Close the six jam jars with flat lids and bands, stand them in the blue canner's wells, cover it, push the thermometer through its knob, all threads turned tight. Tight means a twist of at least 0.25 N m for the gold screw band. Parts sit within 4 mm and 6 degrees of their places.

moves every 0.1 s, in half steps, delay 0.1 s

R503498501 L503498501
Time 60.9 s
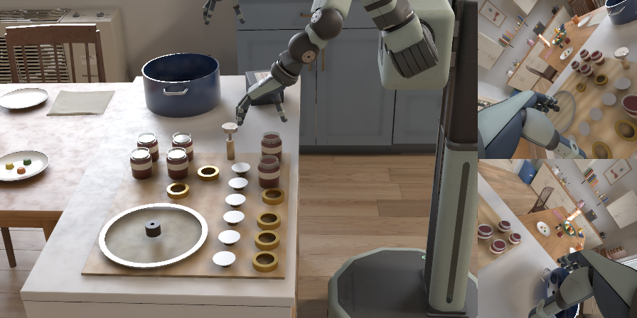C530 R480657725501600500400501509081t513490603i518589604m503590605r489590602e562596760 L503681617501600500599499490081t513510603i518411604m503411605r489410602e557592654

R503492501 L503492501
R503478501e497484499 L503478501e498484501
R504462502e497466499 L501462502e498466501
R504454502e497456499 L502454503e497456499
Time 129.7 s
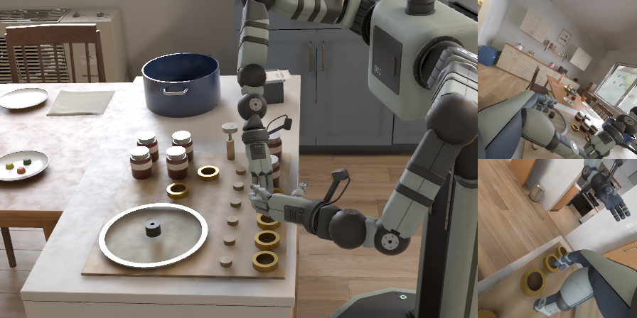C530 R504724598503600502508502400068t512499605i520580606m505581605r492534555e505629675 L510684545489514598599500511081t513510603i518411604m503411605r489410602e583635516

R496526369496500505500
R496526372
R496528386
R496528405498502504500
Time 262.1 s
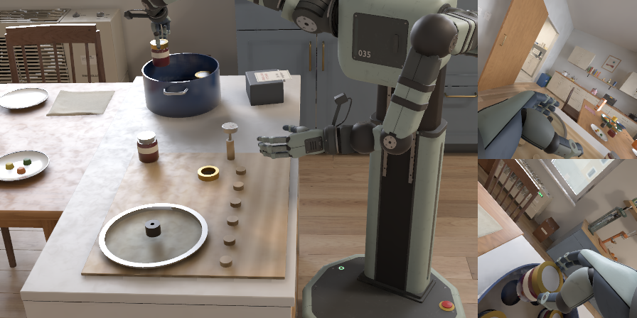C530 R424701796500600500510500600049t513510604i520573605m504570605r492536547e475625730 L510684601429514569570500572071t513502604i518419605m503419605r489418602e591624586

R503576501
R503570501
R504562500
R504550500
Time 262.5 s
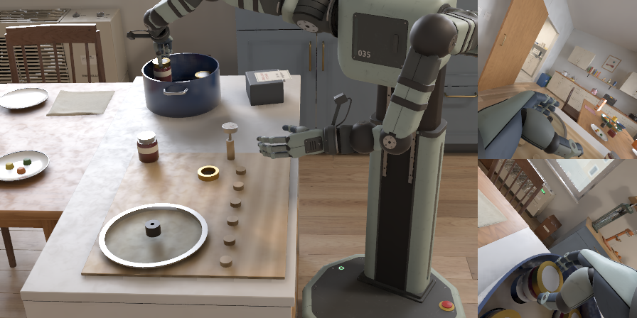C530 R424717796500600500510500600049t513510604i520573605m504570605r492536547e473637732 L509684602429514569570500572071t513502604i518419605m503419605r489418602e591624586

R504540500t502539487m501481495
R504526500
R504516500
R504506500
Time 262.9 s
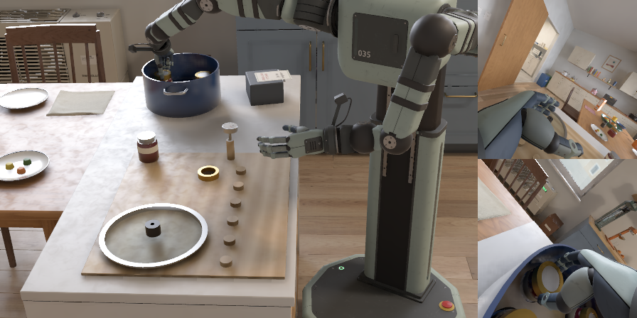C530 R424726796500600500510500599049t512510604i520572605m505570605r492536547e473643733 L509684601429514569570500572071t513502604i518419605m503419605r489418602e591624586

hold
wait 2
Rt502521496i499489499m500490498
R506496501t501500500i500500501m500499500
Rt500499500i500501500m500501500
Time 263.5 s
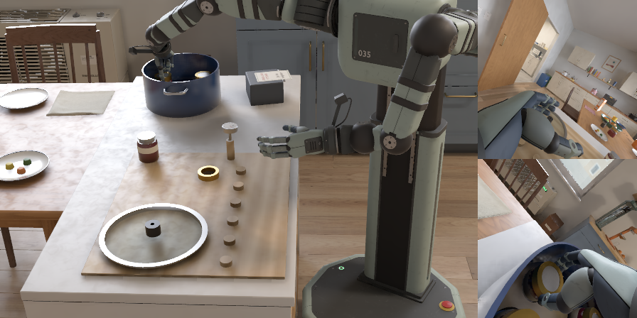C530 R424726796500600500510500599051t511509604i520573605m506571605r492536547e473644733 L510684601429514569570500572071t513502604i518419605m503419605r489418602e591624586

hold
Rt500501500i500501500m500501500
Rt500501500m500501500
Rt500497500i500505500m500505500
R504494500t500492500i500508500m500508500r500499504
R504482500t501488500i500510500m500510500r500498505
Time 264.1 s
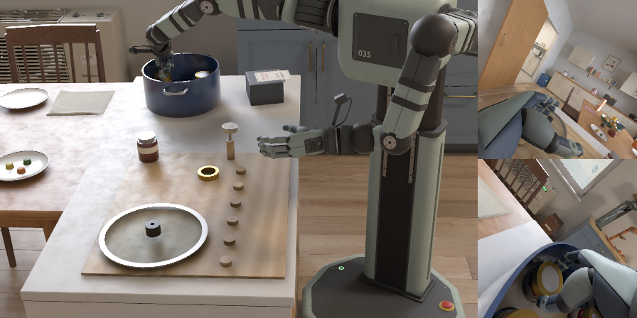C530 R424726796500600500510500599058t511506604i520577606m506575605r492536547e473644733 L510684601429514569570500572071t513502604i518419605m503419605r489418602e591624586

R503466498t501492500r500498506
R506442494500498500500t501497500m500503500r500499505e497450485
R509422485500494500500i499499500m500499500e500424474
R518422458500482500500i499498500
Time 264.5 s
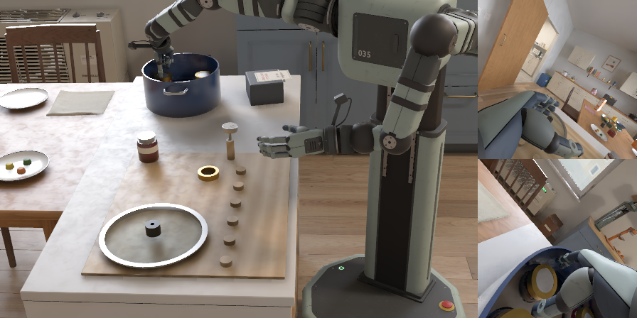C530 R424718795500600500509500600075t512496604i520586605m506583605r492534554e473633730 L509684602429514569570500572071t513502604i518419605m503419605r489418602e591624586

R530440428500470500500t500501500i500497500m500498500r500500501
R538462397500458500500
R544482376500450500500i500498500
R547496367499448498500i500498500
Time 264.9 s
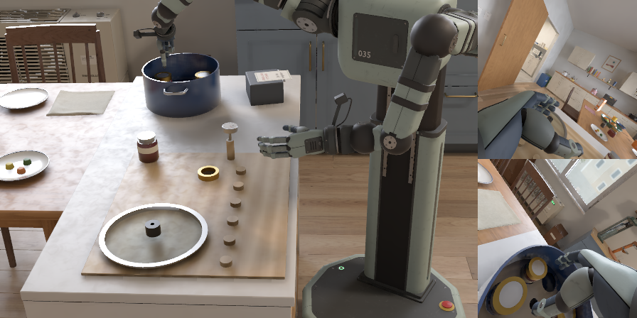C530 R429707778499600500484499599072t512498604i520582606m506581605r492534555e478610718 L510684601429514569570500572071t513502604i518419605m503419605r489418602e591624586

R548500364499446498500
R546504365499444498500
R548510364499444498500
R546518365499446498500
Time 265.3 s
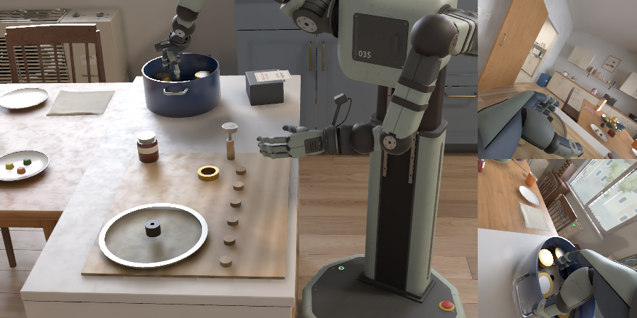C530 R438707750499600500446499584070t512498604i520580606m506581605r492534555e484599705 L510684601429514569570500572071t513502604i518419605m503419605r489418602e591624587

R545524366500448500500
R544532369500448500500
R544538369500446500500
R542540370499446498500
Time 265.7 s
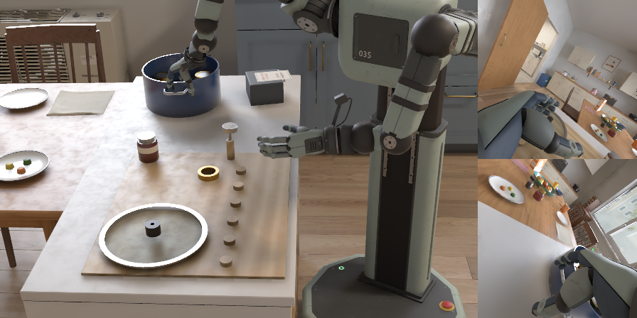C530 R447713721499600501418499558070t512498604i520580606m506581605r492534555e485600693 L510684601429514569570500572071t513502604i518419605m503419605r489418602e590624587

R542540370499448498500
R544538369500448500500
R544538369498446501500
R544538372497446499500
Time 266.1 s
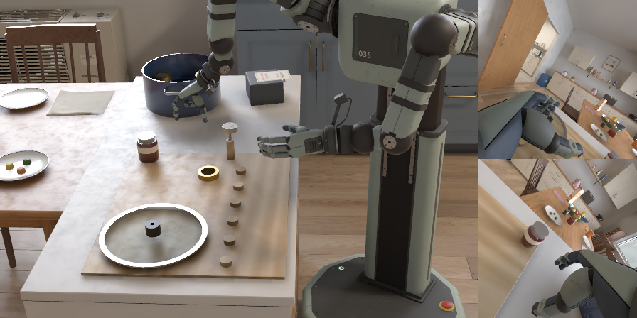C530 R456722694500600501403499522070t512498604i520580606m506581605r492534555e485607678 L510684601429514569570500572071t513502604i518419605m503419605r489418602e590624587

R544540372499448498500
R540540381500452500500
R536538398500458500500
R525530432498472501500
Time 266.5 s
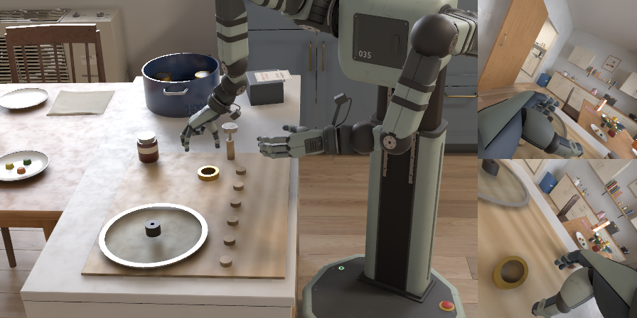C530 R464731668500600501401500485070t512498604i520580606m506581605r492534555e489615663 L510684601429514569570500572071t513502604i518419605m503419605r489418602e590624587

R514522462498484501500
R506512487
hold
R501498502
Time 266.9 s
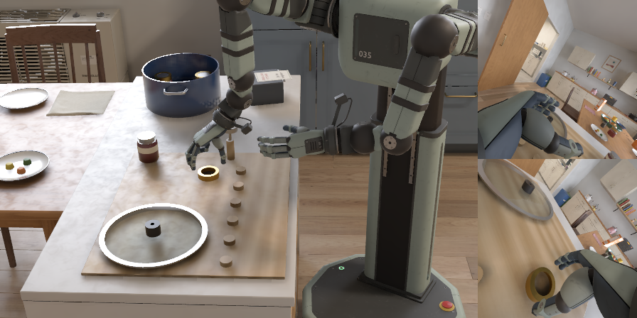C530 R466735661499600500403500475070t512498604i520580606m506581605r492534555e490618660 L510684601429514569570500572071t513502604i518419605m503419605r489418602e590624587

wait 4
R501498502
hold
hold
R501516502t500505500i500498500m500497500
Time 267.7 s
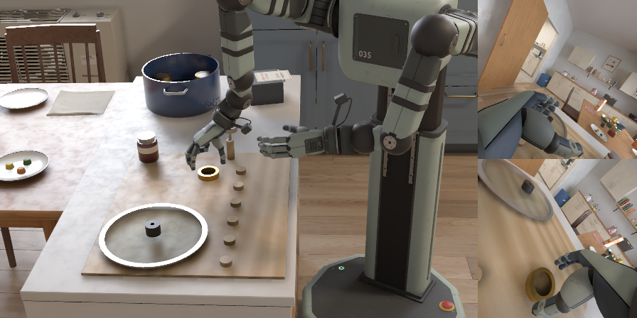C530 R466735661500600500403500475070t512498604i520580606m506581605r492534555e490618660 L510684601429514569570500572071t513502604i518419605m503419605r489418602e590624587

R501530502t500506500i500496500m500495500
R501530502t500506500m500495500
R503520501t500506500i500496500m500495500
Rt500506500i500496500m500495500
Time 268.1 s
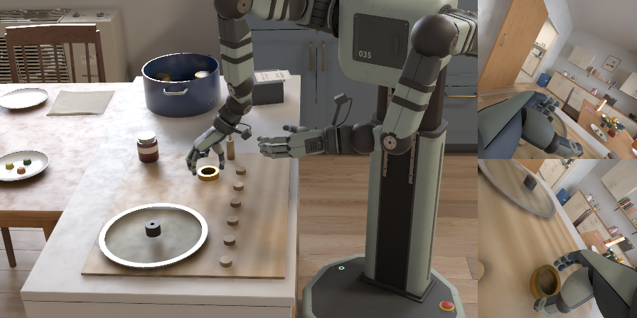C530 R466740661500600500403500475060t512503604i520577606m506576605r492534555e488624658 L510684601429514569570500572071t513502604i518419605m503419605r489418602e590624587

R503502501t500506500m500495500
Rt500505500i500496500m500495500
Rt500501500i500501500m500499500
Rt501516499i500494500m500493499r500500499
R501496502t502531494i499486499m499486497r500500497
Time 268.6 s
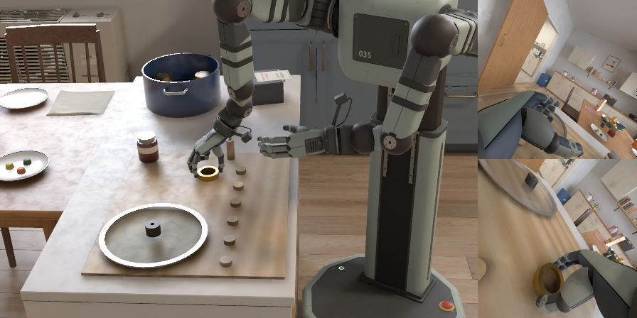C530 R466741661500600500403500475054t512507604i520574606m505573605r492534555e488625658 L510684601429514569570500572071t513502604i518419605m503419605r489418602e590624587

R501490502t503541488i498480498m499480495
R501482502500498500500t503539489i498480498
R493466507500490500500t504539487i498478497m500478494r500500498
R482456516499480503500r500500498
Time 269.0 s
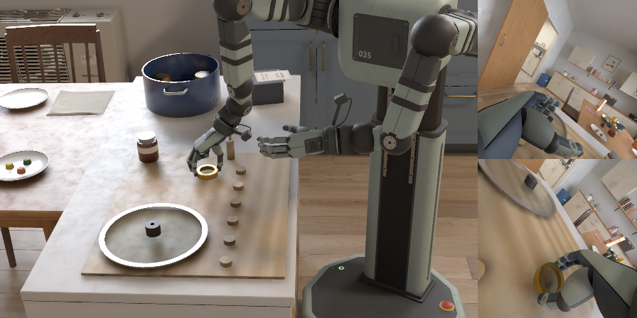C530 R466739661500600500403500475050t512510604i520573606m505572605r492534553e488623659 L510684601429514569570500572071t513502604i518419605m503419605r489418602e590624587

R467458526498470504500r500500498
R458464532497462507500e454470599
R453468535497458507500r500500498e456482605
R447468536495452508500
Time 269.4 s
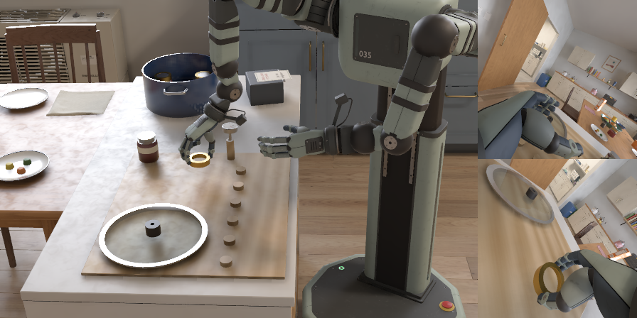C530 R459730666497600498412496453050t512510604i520573605m505572605r492534550e480613679 L510684601429514569570500572071t513502604i518419605m503419605r489418602e590624587

R436464541494440509500
R431460547491432508500t503539487r500501498
R425458550489428509500
R420456554488424508500
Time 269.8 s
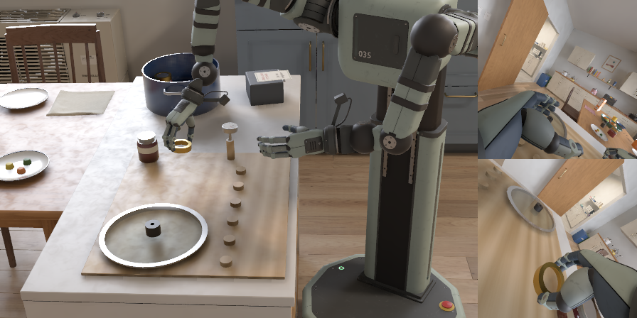C530 R444723675494599491440489421050t512510604i520573605m505572605r492534548e474615699 L510684601429514569570500572071t513502604i518419605m503419605r489418602e591624587

R422460553487424506500e480550606
R432470549489432502500r500501499e485566621
R441480541489442502500e494586616
R452488533491452501500e500600593
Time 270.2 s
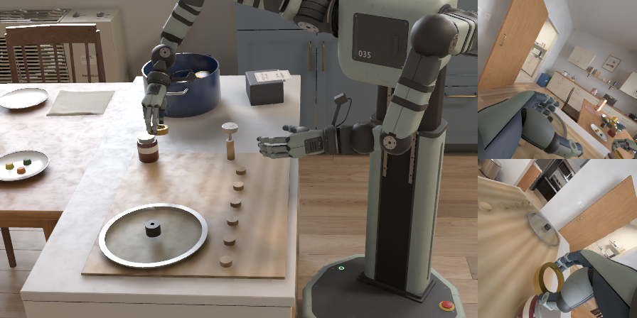C530 R428716684498598479487479403050t512510604i520573605m505572605r492535547e472628722 L509684602429514569570500572071t513502604i518419605m503419605r489418602e591624587

R467494526496468500500
R481496519498484501500
R494496509
hold
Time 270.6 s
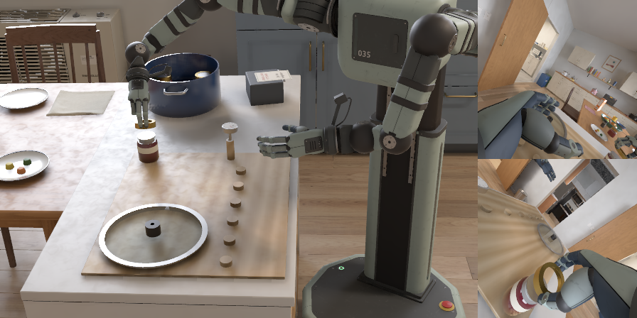C530 R421715689502597476507475403050t512510604i520573605m505572605r492536547e472641731 L509684601429514569570500572071t513502604i518419605m503419605r489418602e591624586

hold
hold
hold
hold
hold
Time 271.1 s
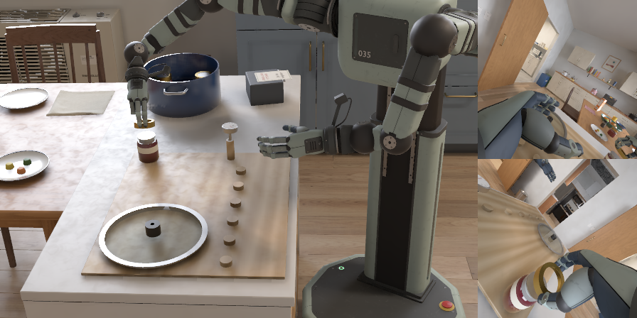C530 R421715689502597476507475403050t512510604i520573605m505572605r492536547e472641731 L509684601429514569570500572071t513502604i518419605m503419605r489418602e591624586

R509496499
hold
hold
hold
R503518501499498498500
